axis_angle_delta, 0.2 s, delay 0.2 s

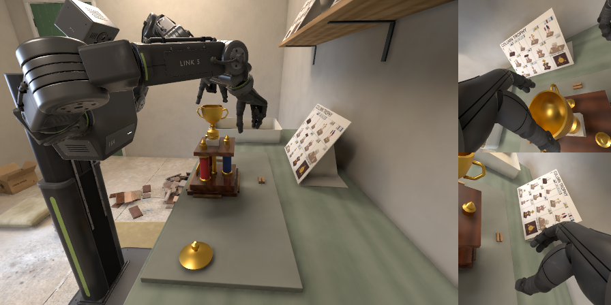R 585 -130 287, 0 1 -100, 64 77 1, 53, tips 13 6 105, 20 72 106, 6 72 105, -8 34 55, -18 33 50. L 461 20 337, 0 0 -100, -86 -50 0, 81, tips 13 11 103, 20 -89 104, 5 -89 105, -8 -33 55, -18 -33 50. Base. Camera 567 -709 440, -6 93 -37, 100 6 0

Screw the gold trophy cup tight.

right position: 0.0 0.0 0.0; gripper: 5.3; thumb: 0.0 0.1 0.0; index: 0.0 0.0 0.0; middle: 0.0 0.0 0.0; ring: 0.0 0.0 0.0; little: 0.1 0.0 -0.1
left position: 0.1 0.0 -2.3; rotation: -0.47 0.88 0.04 0.7; gripper: 7.7; thumb: 0.0 -0.5 0.1; index: 0.0 0.5 0.1; middle: 0.0 0.6 0.0; ring: 0.0 0.0 0.0; little: 0.0 0.0 0.0
base: 0.0 0.0 0.0
